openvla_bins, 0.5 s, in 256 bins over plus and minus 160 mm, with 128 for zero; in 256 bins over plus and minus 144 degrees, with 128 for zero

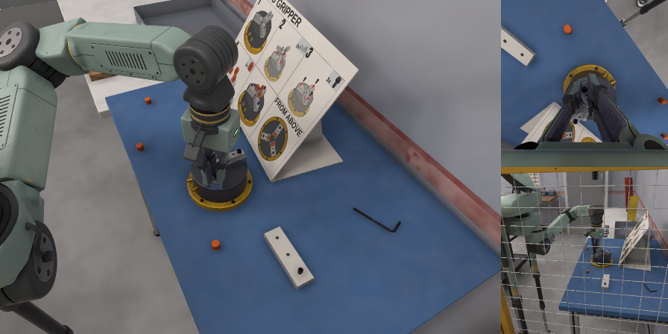R -68 12 649, -3 65 76, -95 -26 18, 9. Camera 601, 4 -66 -75

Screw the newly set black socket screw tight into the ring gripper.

130 128 128 129 117 115 32
